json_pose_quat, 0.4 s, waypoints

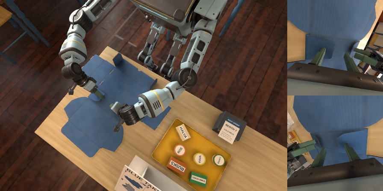R 661 -48 48, 3 57 -82, -5 -82 -57, 60. L 677 78 45, -2 -57 -82, -5 -82 57, 60. Base. Camera 776 349 946, -26 -20 -94, -54 84 -2
{"right": {"position": [0.661, -0.048, 0.048], "rotation": [0.301, -0.953, 0.027, -0.007], "gripper": 0.060}, "left": {"position": [0.677, 0.078, 0.045], "rotation": [0.298, 0.954, -0.028, -0.004], "gripper": 0.060}, "base": [0.000, 0.000, 0.000]}

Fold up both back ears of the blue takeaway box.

{"right": {"position": [0.658, -0.087, 0.104], "rotation": [0.197, -0.980, 0.027, -0.007]}, "left": {"position": [0.679, 0.116, 0.103], "rotation": [0.197, 0.980, -0.029, -0.002]}}
